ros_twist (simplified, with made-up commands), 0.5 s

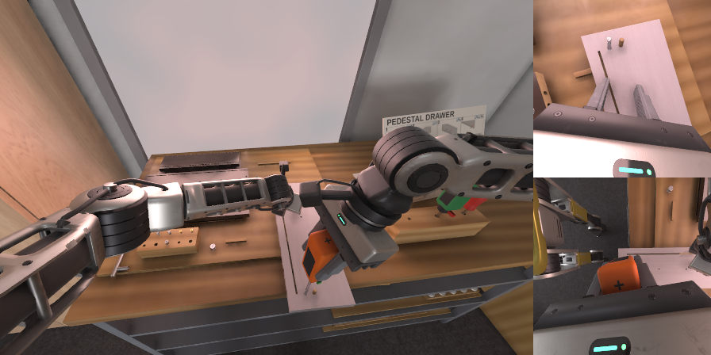R 278 -108 214, -2 35 -94, 98 19 5, 42. L 544 -115 50, 51 -27 -82, -49 -87 -2, 44. Base. Camera 119 -7 542, 75 -8 -66, -10 -99 0

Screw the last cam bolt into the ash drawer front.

right_twist: {linear: {x: -0.001, y: -0.001, z: -0.004}, angular: {x: 0.00, y: 0.00, z: 0.00}}
right_gripper: {position: 0.032}
left_twist: {linear: {x: 0.000, y: 0.000, z: 0.000}, angular: {x: 0.00, y: 0.00, z: 0.00}}
left_gripper: {position: 0.044}
cmd_vel: {linear: {x: 0.000, y: 0.000}, angular: {z: 0.000}}
